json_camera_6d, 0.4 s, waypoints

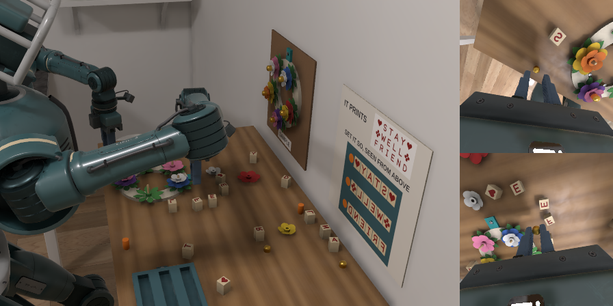R -86 62 1301, -2 88 47, 26 46 -85, 15. L -349 -15 1487, -2 88 47, 58 40 -71, 25. Base. Camera 753, 1 -88 -48
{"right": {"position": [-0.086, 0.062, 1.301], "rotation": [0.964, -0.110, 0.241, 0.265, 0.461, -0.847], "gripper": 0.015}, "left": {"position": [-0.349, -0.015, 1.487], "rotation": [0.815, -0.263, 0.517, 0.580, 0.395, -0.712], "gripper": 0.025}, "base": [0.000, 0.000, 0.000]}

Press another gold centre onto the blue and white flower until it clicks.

{"right": {"position": [-0.133, 0.036, 1.350], "rotation": [0.964, -0.112, 0.242, 0.266, 0.466, -0.844], "gripper": 0.010}, "left": {"position": [-0.349, -0.015, 1.487], "rotation": [0.815, -0.263, 0.517, 0.580, 0.395, -0.713], "gripper": 0.025}, "base": [0.000, 0.000, 0.000]}
